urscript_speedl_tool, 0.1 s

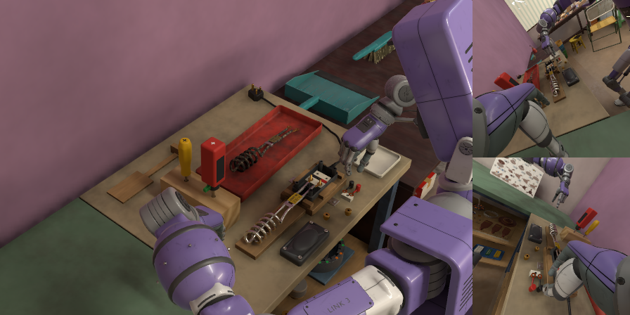R 316 1011 1170, -7 99 -9, -87 -11 -47, 9, tips 15 30 124, 15 63 125, 6 44 75, -10 41 66. L -37 943 830, -1 100 1, -49 0 -87, 66, tips 15 8 124, 16 -102 125, 6 -43 74, -10 -40 66. Base. Camera 1926, 1 64 77, 100 -2 0

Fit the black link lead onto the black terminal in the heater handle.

speedl(in_tool([-0.013, -0.014, 0.098, -0.02, 0.06, 0.00]), a=5) # right
rq_move(230) # right
set_thumb([0.000, 0.000, 0.000]) # right
set_index([0.000, 0.000, 0.000]) # right
set_middle([0.000, 0.000, 0.000]) # right
set_ring([0.000, 0.000, 0.000]) # right
speedl(in_tool([0.000, 0.000, 0.000, 0.00, 0.00, 0.00]), a=5) # left
rq_move(80) # left
set_thumb([0.000, 0.000, 0.000]) # left
set_index([0.000, 0.000, 0.000]) # left
set_middle([0.000, 0.000, 0.000]) # left
set_ring([0.000, 0.000, 0.000]) # left
set_base([0.000, 0.000, 0.00])
